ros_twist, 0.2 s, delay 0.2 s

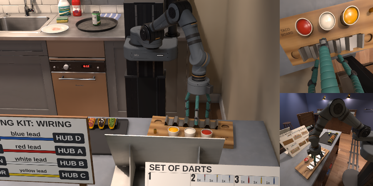R 534 299 936, 9 0 -100, 42 -91 4, 92. Base. Camera 2099 204 1917, -87 -10 -48, -10 100 -3

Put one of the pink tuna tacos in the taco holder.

twist: {linear: {x: -0.007, y: -0.230, z: 0.039}, angular: {x: 0.02, y: 0.00, z: -0.42}}
gripper: {position: 0.055}
cmd_vel: {linear: {x: 0.000, y: 0.000}, angular: {z: 0.00}}
